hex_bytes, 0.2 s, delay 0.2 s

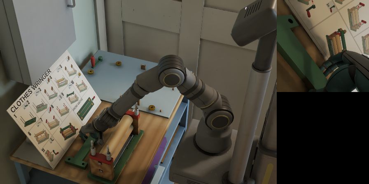R -207 1233 1139, 6 98 16, -92 0 39, 40, tips 13 13 105, 18 66 105, 3 65 105. Base. Camera 1249, -1 65 76, 100 1 0

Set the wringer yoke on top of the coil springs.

8008008008008008009727FE84F8008017BF8008007BF801800800800
